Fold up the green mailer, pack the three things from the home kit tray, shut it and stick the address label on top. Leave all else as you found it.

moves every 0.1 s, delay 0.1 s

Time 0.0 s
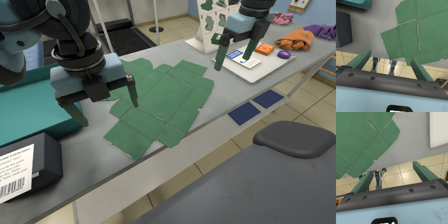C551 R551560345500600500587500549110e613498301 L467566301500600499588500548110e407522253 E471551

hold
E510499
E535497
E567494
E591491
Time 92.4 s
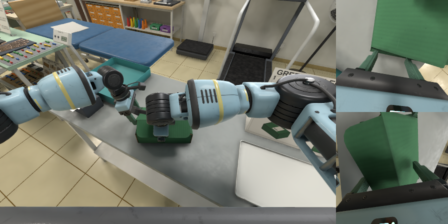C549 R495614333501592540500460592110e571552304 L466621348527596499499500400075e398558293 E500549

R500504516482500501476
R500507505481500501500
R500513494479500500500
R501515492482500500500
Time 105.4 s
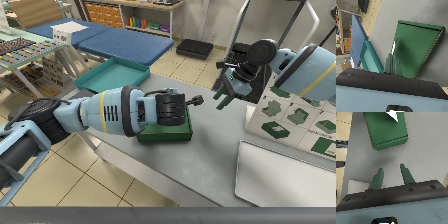C549 R549597346466594499498500600046e616552286 L502596341498570571502571430000e426566300 E500549

hold
hold
L499500501
hold
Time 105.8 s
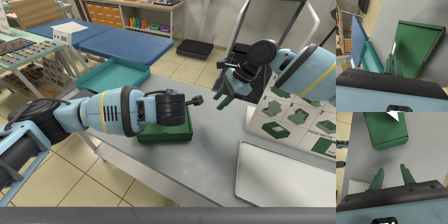C549 R549597346466594499498500600046e616552286 L501596341498570571501571430000e425566300 E500549

hold
hold
L499513502
L498526502
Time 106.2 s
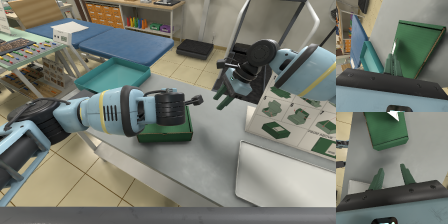C549 R549597346466594499498500600046e616552286 L501598342498570571501571430000e425567300 E500549

L499531494
L500528485500500499500
L501525484
L500522489
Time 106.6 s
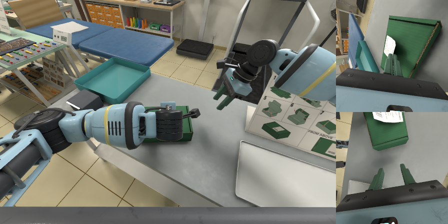C549 R549597346466594499498500600046e616552286 L501610338498571571502571429000e424575297 E500549

L501520493
L500518496500500500514e501506498
L500510497
L500501499
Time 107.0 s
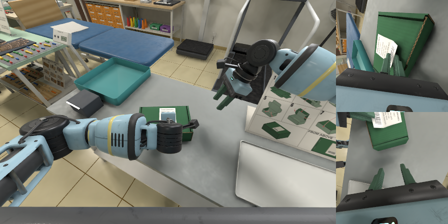C549 R549597345466594499498500600046e616552286 L501617335498570571502571430014e424577296 E500549

L500497498
L500495496
L501490488
L501487485500500500494
